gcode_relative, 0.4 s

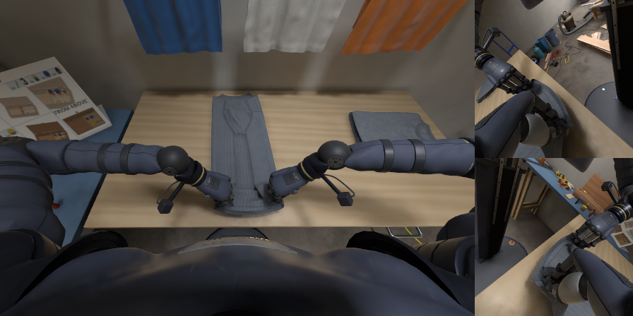R 269 -140 873, -4 0 -100, -25 97 1, 0, tips 15 41 124, 21 51 126, 2 50 126, -13 47 121, -28 49 109. L 255 58 873, -3 1 -100, 23 97 0, 2, tips 15 -38 125, 21 -54 126, 4 -56 126, -13 -48 122, -28 -49 109. Base. Head 0 60. Camera 117 0 1401, 50 0 -87, 0 -100 0

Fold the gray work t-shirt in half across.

T1 G91 G1 X25.2 Y3.1 Z20.9
T2 G91 G1 X25.3 Y0.9 Z21.2 A0.0 B0.0 C0.0 S0.5
